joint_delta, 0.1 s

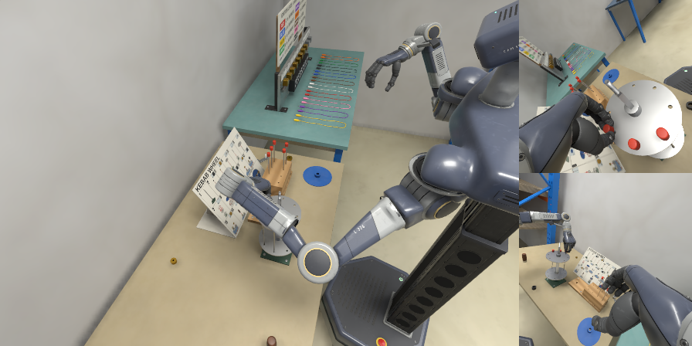R joints 85 67 -34 109 116 -102 -2, 332 -291 1233, 0 42 -91, 79 55 26, 50, tips 15 14 124, 21 80 125, 4 79 126, -12 80 122, -28 82 109. L joints 51 67 -67 65 98 -94 -78, 513 264 1002, 0 -3 -100, 0 100 -3, 7, tips 15 -34 124, 23 -55 125, 6 -57 126, -10 -43 56, -22 -42 51. Torso joints 645. Base. Camera 165 760 1753, 41 -58 -71, -84 -55 -4

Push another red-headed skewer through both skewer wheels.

R500500500500500500500499t500500500i500499501m500500500r500500500 L500495498498496503495493t501485495i499508497m500507497r500501500l501500500 B500500500
